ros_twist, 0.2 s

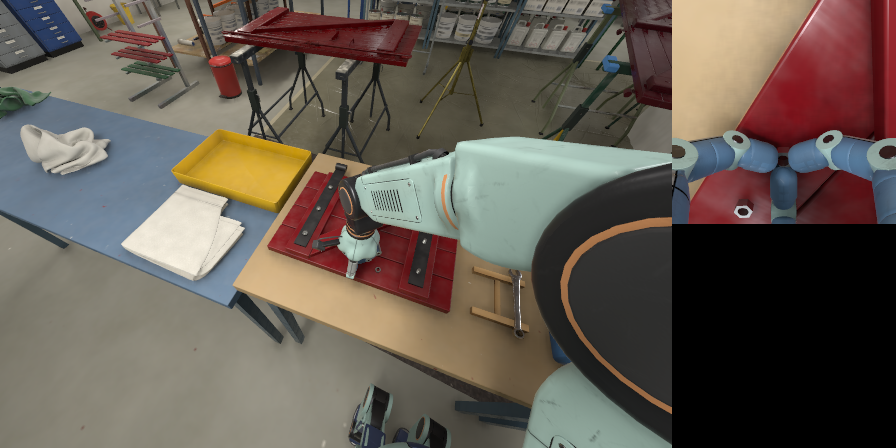R 309 328 27, -1 0 -100, 99 17 -1, 8, tips 0 -13 132, 11 6 132, -8 5 132. Base. Camera 40 244 582, 52 27 -81, 46 -89 0

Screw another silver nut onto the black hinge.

twist: {linear: {x: 0.000, y: -0.001, z: 0.063}, angular: {x: 0.00, y: 0.00, z: 0.00}}
gripper: {position: 0.000}
thumb: {thumb_x: 0.000, thumb_y: 0.000, thumb_z: 0.000}
index: {index_x: 0.000, index_y: 0.000, index_z: 0.000}
middle: {middle_x: 0.000, middle_y: 0.000, middle_z: 0.000}
cmd_vel: {linear: {x: 0.000, y: 0.000}, angular: {z: 0.00}}
